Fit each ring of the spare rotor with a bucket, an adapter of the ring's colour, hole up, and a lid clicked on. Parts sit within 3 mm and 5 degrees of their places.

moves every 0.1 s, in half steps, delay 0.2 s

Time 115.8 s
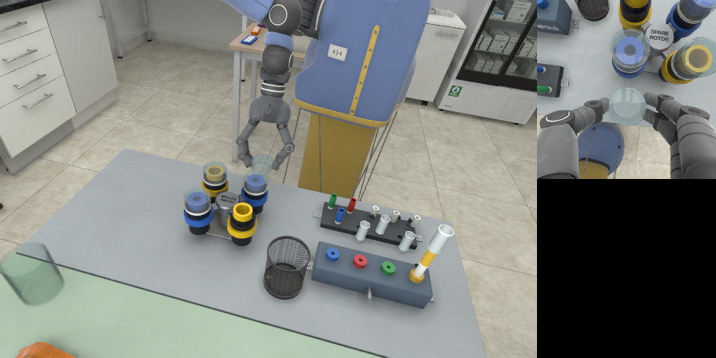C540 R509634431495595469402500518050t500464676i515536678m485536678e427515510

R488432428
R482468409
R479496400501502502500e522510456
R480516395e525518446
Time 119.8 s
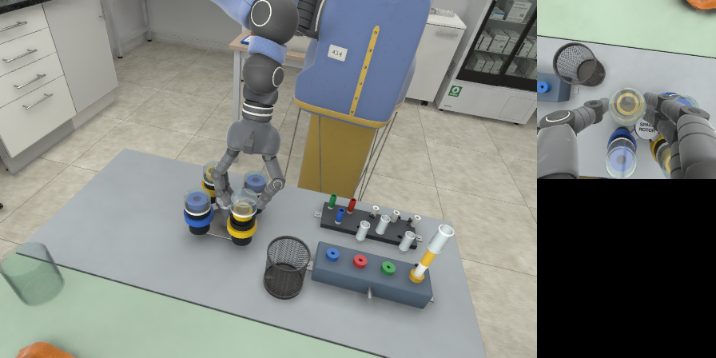C540 R499624382493595471402499519050t500463676i515535678m485536678e441516490

R503528501e498514492
R503526501
R503516501
R503508501
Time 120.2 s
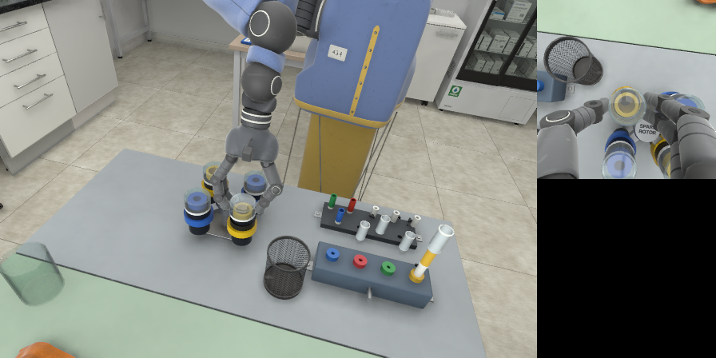C540 R498628383493596472402498519050t500463676i515535678m485536678e441517489

hold
hold
R503492501
R503478501
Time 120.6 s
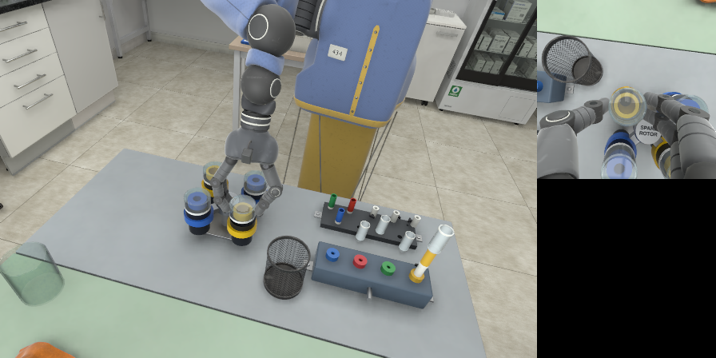C540 R498629383493596472402499519050t500464676i515536678m485536678e441518489

R504470501
R505468503
R503478503
R503488501
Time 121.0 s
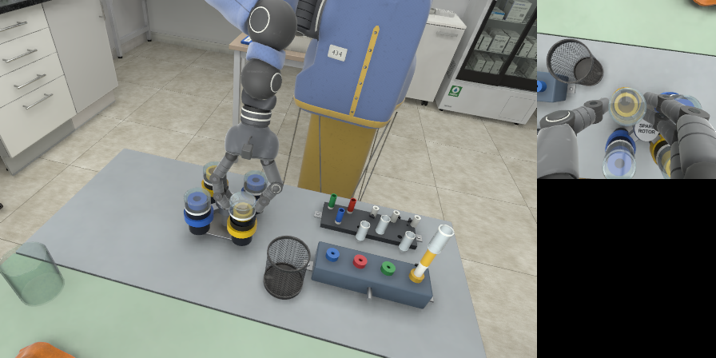C540 R498626383493596472402498518050t500463676i515536678m485536678e441517490

hold
hold
hold
hold
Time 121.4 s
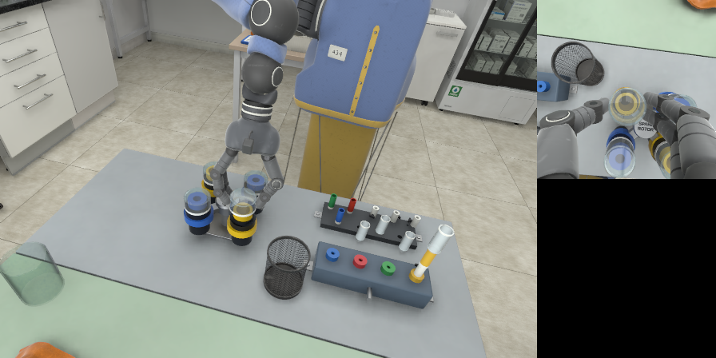C540 R498624383493596472402498518050t500464676i515536678m485536678e441515490

R505500503
R504508501499500498500
R504520501
R503528501
R503526501
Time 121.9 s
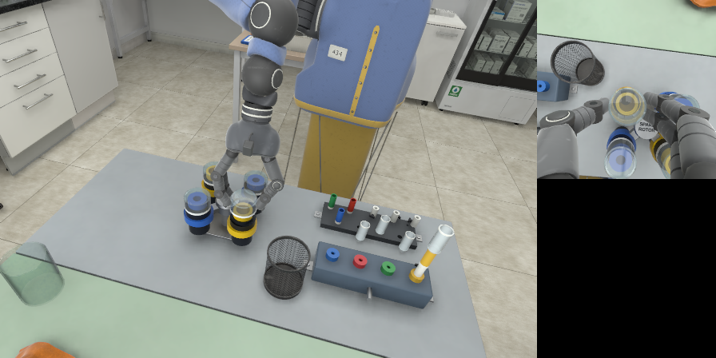C540 R499625383493596472402499518050t500463676i515536678m485536678e441516490

R503518501
hold
hold
hold
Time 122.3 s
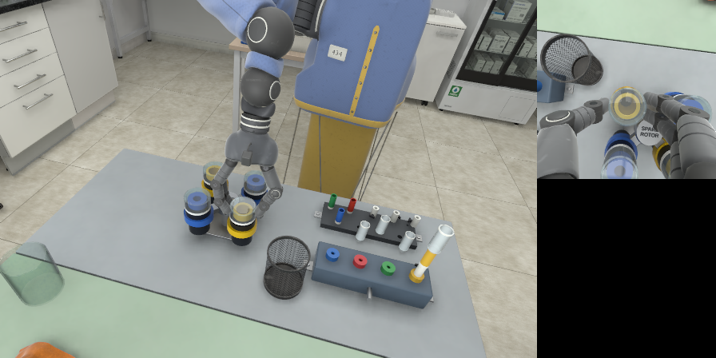C540 R499631383494596472402499519050t500463676i515536678m485536678e440519489

hold
R504510501
R504522501
R503526501
R503530501
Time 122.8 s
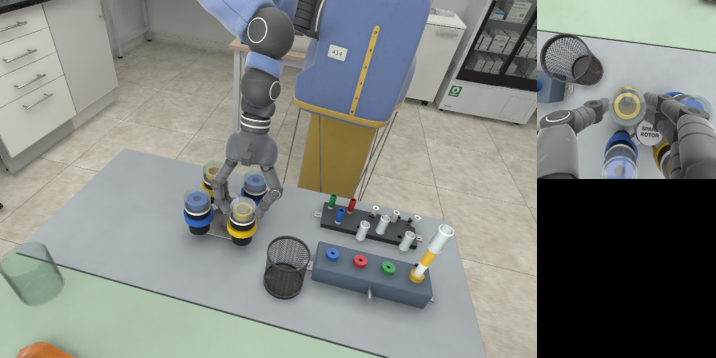C540 R499631383494596472402499519050t500464676i515536678m485536678e440520489

R503530501e500514492
R503526501
R503514501
R501500502
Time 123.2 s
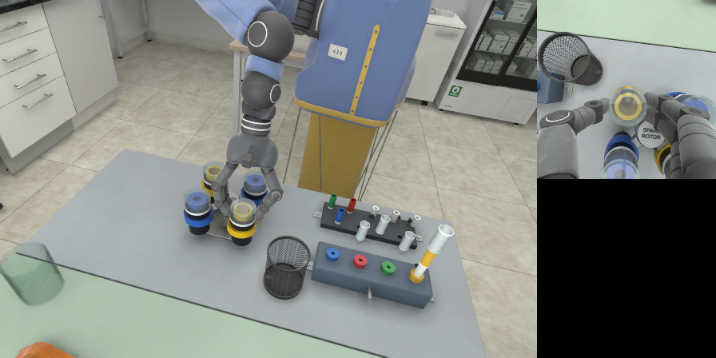C540 R499632383494595471402499519049t500464676i515536677m485536678e440520488

R503494501
R503490501
hold
R503490503
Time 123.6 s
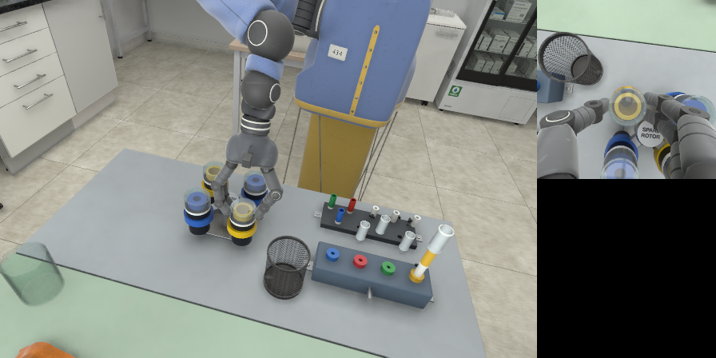C540 R499632383494596472402499518050t500464676i515536678m485536678e440520488

hold
hold
hold
R503502501t500519495i500485497m500485496
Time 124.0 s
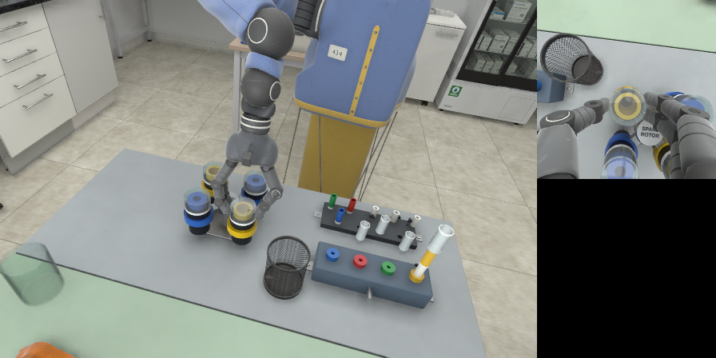C540 R499631383494596472402499518050t500464676i515536678m485536678e440519489

R503506501t500506499i500495499m500495499
R503504501t500499500i500501500m500501500
Rt500498500i500502500m500502500
Rt500497500i500503500m500503500
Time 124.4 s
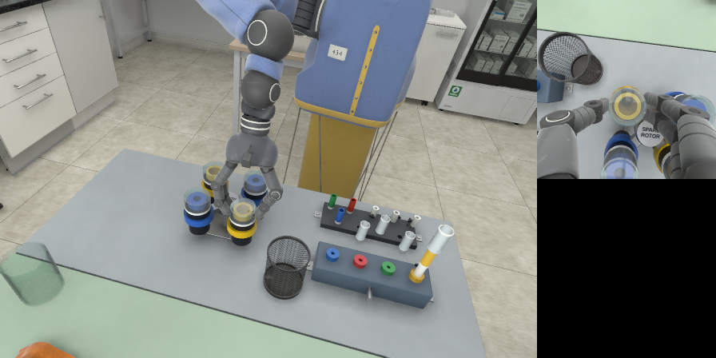C540 R499632383494596472402499519051t500463676i515536678m485536678e440519489

R504494501t500496500i500504500m500504500
R504480501t500487500i500512500m500512500
R503462501t500489500i500510500m500510500
R503442503t500493500
R504428505
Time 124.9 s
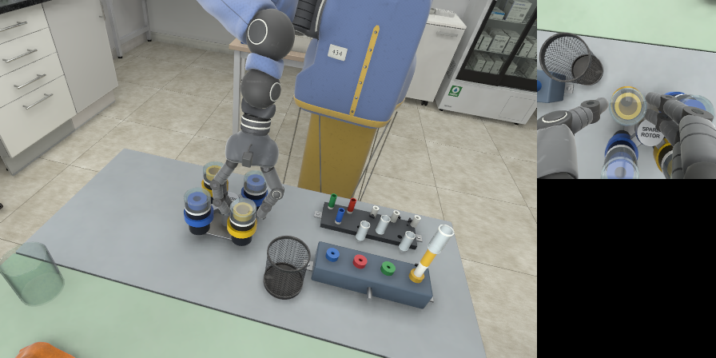C540 R499631383494596472402499518064t500456676i515542678m485543678e440519489

R506418513e507460523
R507416521e506456527
R508420527
R508426525
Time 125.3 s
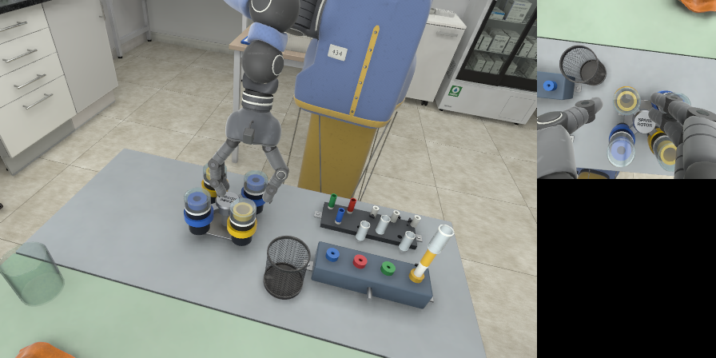C540 R499617384494596472402499519077t500449676i515549678m485549678e441512493

R507440521
R507456515
R505476509
R503486503
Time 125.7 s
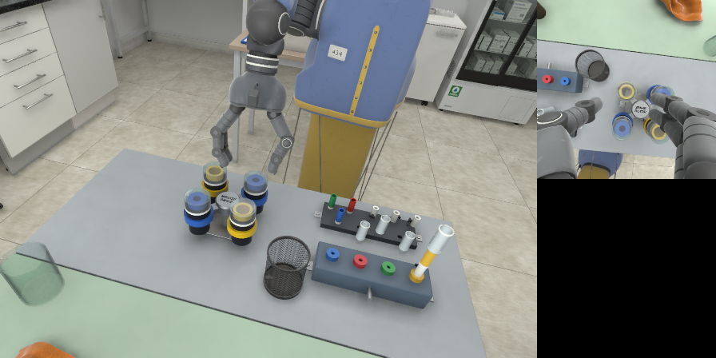C540 R500603389494596471402499518077t500449676i515549678m485549678e441504499

hold
hold
hold
hold
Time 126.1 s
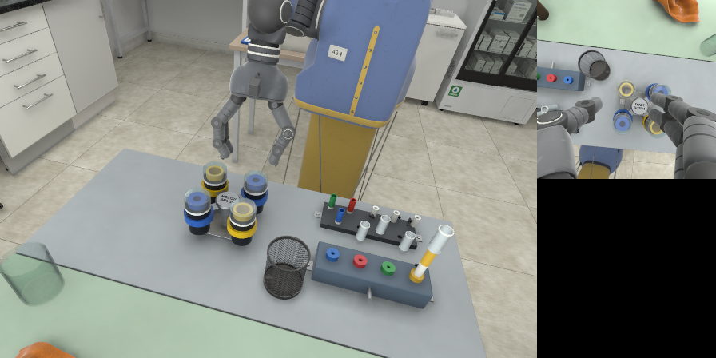C540 R500598390494596472402499518077t500449676i515549678m485549678e442502500

hold
hold
hold
hold
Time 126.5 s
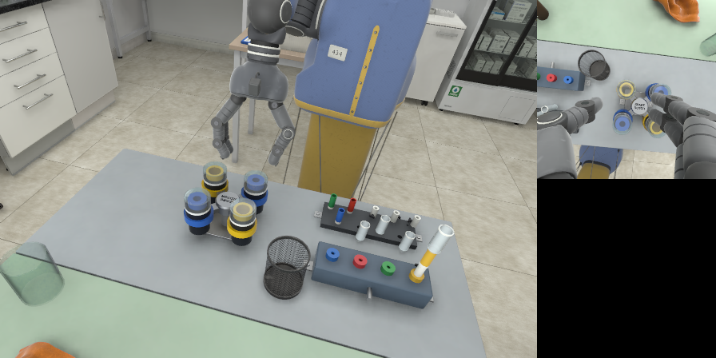C540 R500598390494596472402499518077t500449676i515549678m485549678e442502500

hold
hold
hold
hold
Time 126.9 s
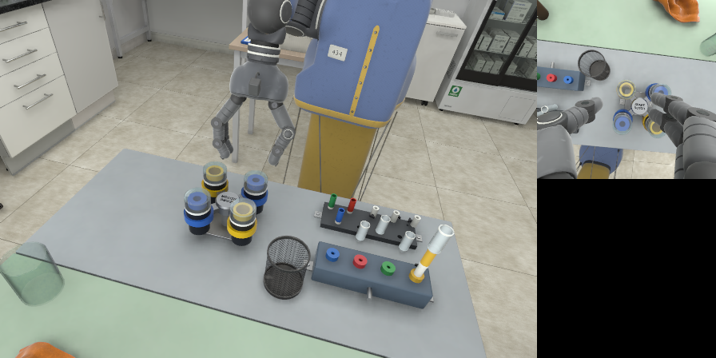C540 R500598390494596472402499518077t500449676i515549678m485549678e442502500

done
